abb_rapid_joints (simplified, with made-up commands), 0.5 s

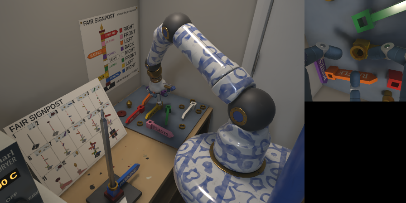R joints 22 60 -14 80 -9 32 -81, 528 -361 73, 0 -32 -95, 50 82 -28, 45, tips 0 -31 133, 26 15 133, -26 15 132. Torso joints 570. Base. Camera 30 531 715, 44 -71 -54, -85 -53 1
MoveAbsJ [22.0,59.9,-13.8,80.5,-9.1,31.7,-81.0], v10, fine, tool0;
g_MoveTo 44.8;
Set_thumb [0.0,-30.8,132.6];
Set_index [26.4,14.8,132.5];
Set_middle [-26.3,14.8,132.4];
Set_torso [570.2];
Set_base [0.0,0.0,0.0];

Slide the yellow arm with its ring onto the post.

MoveAbsJ [4.2,63.3,-30.9,88.0,-14.6,22.4,-63.6], v150, fine, tool0;
g_MoveTo 45.7;
Set_thumb [0.0,-30.7,132.8];
Set_index [26.5,15.2,132.3];
Set_middle [-26.7,15.0,132.7];
Set_base [-0.1,-0.1,0.0];
